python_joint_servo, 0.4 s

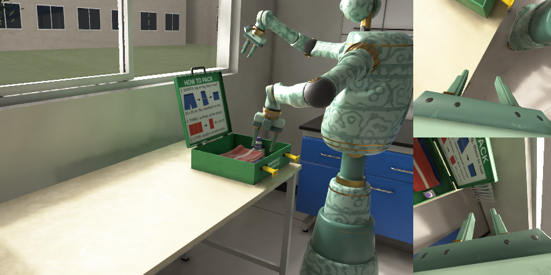R joints 90 46 -58 79 102 -123 -4, 593 -377 549, 47 -16 -87, 81 -30 50, 35. L joints 51 68 -74 128 84 -92 -2, 347 290 242, 18 0 -98, -98 0 -18, 60. Torso joints 521. Base. Camera 70 1780 684, 31 -91 -27, -94 -33 3
right.servo_j([1.564, 0.800, -1.016, 1.383, 1.782, -2.142, -0.071])
right.gripper.move(0.035)
left.servo_j([0.897, 1.194, -1.290, 2.236, 1.461, -1.598, -0.035])
left.gripper.move(0.060)
torso.move(0.521)
base.move(0.000, 0.000, 0.000)

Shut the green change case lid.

right.servo_j([1.565, 0.800, -1.016, 1.383, 1.783, -2.143, -0.070])
left.servo_j([0.897, 1.194, -1.290, 2.237, 1.462, -1.599, -0.033])
base.move(0.043, 0.054, 0.025)
